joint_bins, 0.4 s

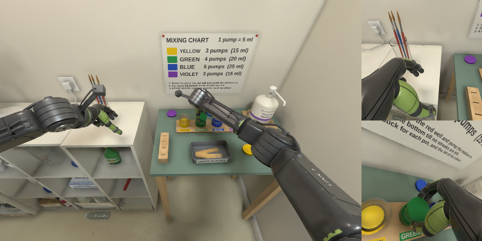R joints 70 9 -70 54 25 -78 76, 684 -107 73, 8 -1 -100, 86 -50 8, 51, tips 14 12 124, 24 78 126, 5 77 125, -10 42 56, -22 42 51. L joints 79 69 -78 124 50 -68 101, 498 247 195, 24 -40 -88, -86 -51 0, 80, tips 15 1 124, 24 -94 125, 6 -94 125, -10 -40 66, -21 -39 60. Torso joints 454. Base. Head 0 43. Camera 103 2 578, 73 0 -68, 0 -100 0

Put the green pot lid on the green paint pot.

130 128 129 128 129 127 126 95 128 128 128 128 128 128 128 128 128 128 128 128 128 128 128 128 128 128 127 128 128 128 212 128 128 128 128 128 128 128 128 128 128 128 128 128 128 128 128 128 128 128 128 128
